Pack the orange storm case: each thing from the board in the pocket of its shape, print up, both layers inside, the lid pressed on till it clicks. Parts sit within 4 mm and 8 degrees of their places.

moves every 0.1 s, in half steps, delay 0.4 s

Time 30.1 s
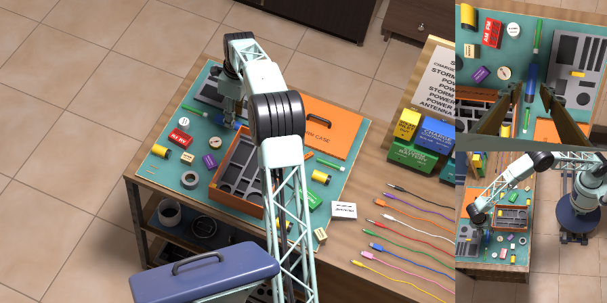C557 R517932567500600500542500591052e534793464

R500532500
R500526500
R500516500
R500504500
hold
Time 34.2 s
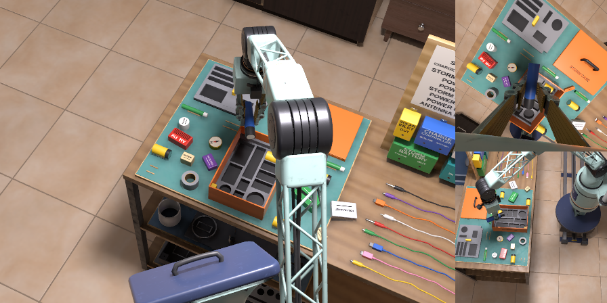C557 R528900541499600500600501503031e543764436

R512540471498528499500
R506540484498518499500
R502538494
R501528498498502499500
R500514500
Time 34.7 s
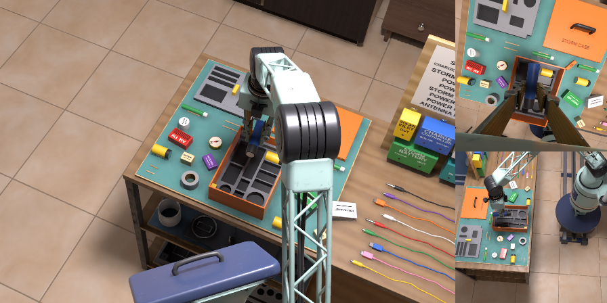C557 R533909529499600499595501468031e545760431

R500506500502500501500
R500504500
hold
hold
hold
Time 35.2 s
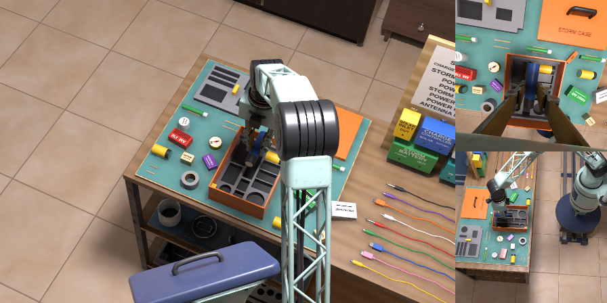C557 R534917527499600498592500460031e545762434

R500508500
R500520500
R499538502
R497550500
R498552499
R500544500
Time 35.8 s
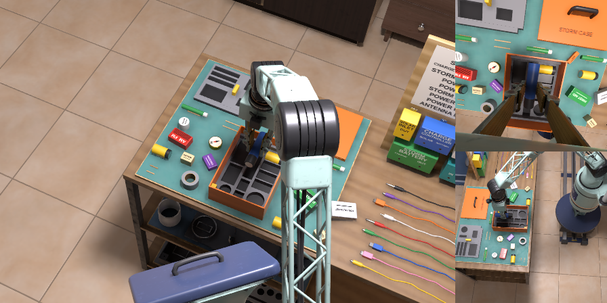C557 R534918527499600498592500460031e545762435

R500530500
R500522500
R501518498
R500516500
R500512500
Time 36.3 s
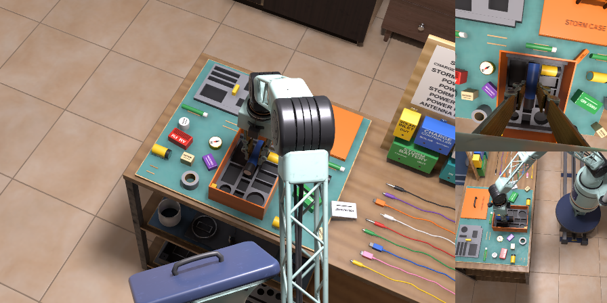C557 R534931527499600498592500460031e544768441

R500514500501500498500
hold
hold
R500500500500500500500
hold
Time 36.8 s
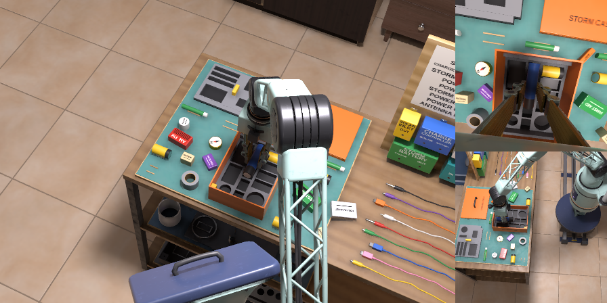C557 R534936527499600498592500460031e544770444

hold
hold
R500500500500500500510
R500500500500500500505
hold
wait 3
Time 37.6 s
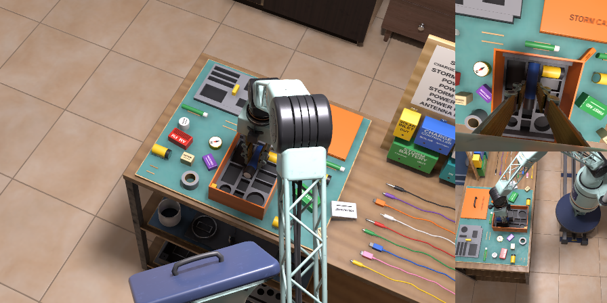C557 R534937527499600498592500460032e544770444

hold
R500492500
R500482500
R500460500
R500442500
R501438496500500500500
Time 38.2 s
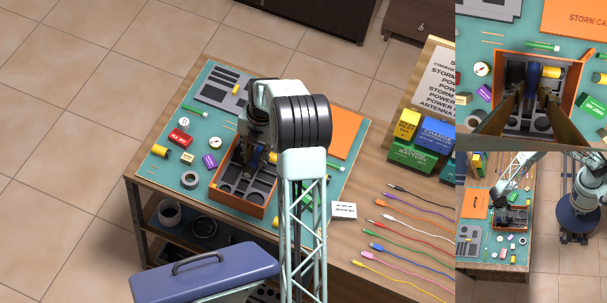C557 R534937527499600498592500460036e544770444

R505448494
R518462478498494499500
R533474460496486499504
R547484440496480499500
R559492426493472499509
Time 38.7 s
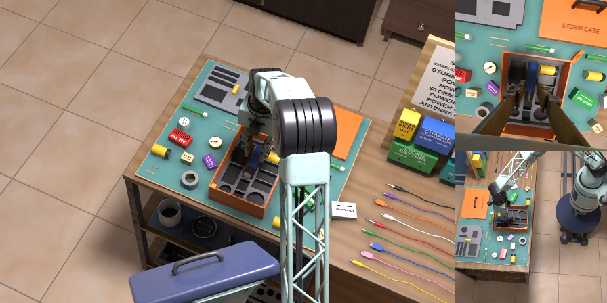C557 R534924526499600499592500460036e545765438

R565496416490466497500
R568502416490466497505
R568506416490466497500
R569508414487464497500
R567512413487464497500
